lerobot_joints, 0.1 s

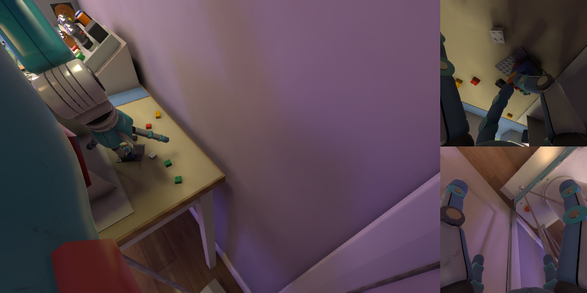R joints 11 39 -86 98 -164 60 172, 122 -222 670, -1 0 -100, 0 100 0, 126, tips 0 -73 123, 72 0 123, 0 72 123, -72 0 123. L joints 37 83 -107 129 9 -63 149, 196 469 850, 22 32 -92, -53 -75 -39, 4, tips 0 9 122, 94 0 111, 0 -9 123, -90 0 114. Torso joints 590. Base. Head 47 45. Camera 131 59 1186, 48 52 -71, 73 -68 0
{"right_j1.pos": 11.5, "right_j2.pos": 38.8, "right_j3.pos": -86.2, "right_j4.pos": 97.6, "right_j5.pos": -164.0, "right_j6.pos": 60.1, "right_j7.pos": 172.1, "right_grip.pos": 100, "right_thumb_x.pos": 0.0, "right_thumb_y.pos": -72.6, "right_thumb_z.pos": 123.2, "right_index_x.pos": 72.4, "right_index_y.pos": 0.0, "right_index_z.pos": 123.3, "right_middle_x.pos": 0.0, "right_middle_y.pos": 72.4, "right_middle_z.pos": 123.3, "right_ring_x.pos": -72.4, "right_ring_y.pos": 0.0, "right_ring_z.pos": 123.3, "left_j1.pos": 36.8, "left_j2.pos": 83.3, "left_j3.pos": -107.0, "left_j4.pos": 128.8, "left_j5.pos": 9.3, "left_j6.pos": -63.2, "left_j7.pos": 148.7, "left_grip.pos": 3, "left_thumb_x.pos": 0.0, "left_thumb_y.pos": 8.6, "left_thumb_z.pos": 122.4, "left_index_x.pos": 93.7, "left_index_y.pos": 0.0, "left_index_z.pos": 110.8, "left_middle_x.pos": 0.0, "left_middle_y.pos": -8.9, "left_middle_z.pos": 122.7, "left_ring_x.pos": -90.1, "left_ring_y.pos": 0.0, "left_ring_z.pos": 113.7, "t1.pos": 589.7, "forward.pos": 0.0, "left.pos": 0.0, "turn_left.pos": 0.0, "pan.pos": 47.0, "tilt.pos": 45.0}

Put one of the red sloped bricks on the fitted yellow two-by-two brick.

{"right_j1.pos": 11.5, "right_j2.pos": 38.8, "right_j3.pos": -86.2, "right_j4.pos": 97.6, "right_j5.pos": -164.0, "right_j6.pos": 60.1, "right_j7.pos": 172.1, "right_grip.pos": 100, "right_thumb_x.pos": 0.0, "right_thumb_y.pos": -72.5, "right_thumb_z.pos": 123.2, "right_index_x.pos": 72.3, "right_index_y.pos": 0.0, "right_index_z.pos": 123.3, "right_middle_x.pos": 0.0, "right_middle_y.pos": 72.3, "right_middle_z.pos": 123.3, "right_ring_x.pos": -72.3, "right_ring_y.pos": 0.0, "right_ring_z.pos": 123.3, "left_j1.pos": 36.8, "left_j2.pos": 83.3, "left_j3.pos": -107.0, "left_j4.pos": 128.8, "left_j5.pos": 9.3, "left_j6.pos": -63.1, "left_j7.pos": 148.7, "left_grip.pos": 5, "left_thumb_x.pos": 0.0, "left_thumb_y.pos": 10.6, "left_thumb_z.pos": 122.4, "left_index_x.pos": 94.1, "left_index_y.pos": 0.0, "left_index_z.pos": 110.6, "left_middle_x.pos": 0.0, "left_middle_y.pos": -10.4, "left_middle_z.pos": 122.7, "left_ring_x.pos": -91.1, "left_ring_y.pos": 0.0, "left_ring_z.pos": 113.2, "t1.pos": 589.6, "forward.pos": 0.2, "left.pos": 0.0, "turn_left.pos": 0.0, "pan.pos": 46.9, "tilt.pos": 44.9}
